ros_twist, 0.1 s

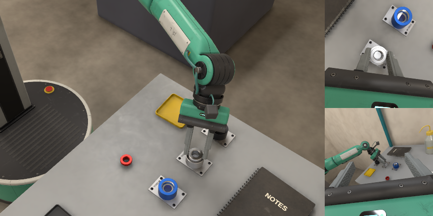R 569 -324 318, 74 67 -7, 64 -73 -22, 110. L 850 0 46, 19 -45 -87, -92 -40 0, 35. Camera 1087 -478 845, -37 51 -77, 78 62 4

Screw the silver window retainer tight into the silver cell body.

right_twist: {linear: {x: -0.001, y: -0.004, z: 0.000}, angular: {x: 0.00, y: 0.00, z: 0.00}}
right_gripper: {position: 0.110}
left_twist: {linear: {x: -0.001, y: 0.000, z: 0.000}, angular: {x: 0.00, y: -0.05, z: 0.06}}
left_gripper: {position: 0.048}
